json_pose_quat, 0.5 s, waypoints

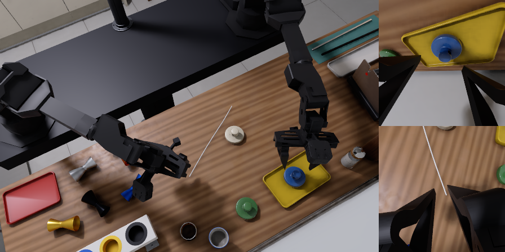R 508 -64 71, 4 50 -87, 85 44 29, 20. L 668 206 66, 41 -26 -87, 50 87 -3, 66. Camera 792 -131 826, -44 16 -88, 46 89 -7
{"right": {"position": [0.508, -0.064, 0.071], "rotation": [0.106, -0.477, -0.841, -0.234], "gripper": 0.020}, "left": {"position": [0.668, 0.206, 0.066], "rotation": [0.239, 0.246, 0.936, -0.077], "gripper": 0.066}}

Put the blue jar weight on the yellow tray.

{"right": {"position": [0.500, -0.070, 0.111], "rotation": [0.108, -0.472, -0.843, -0.236]}, "left": {"position": [0.659, 0.209, 0.109], "rotation": [0.242, 0.247, 0.935, -0.077]}}
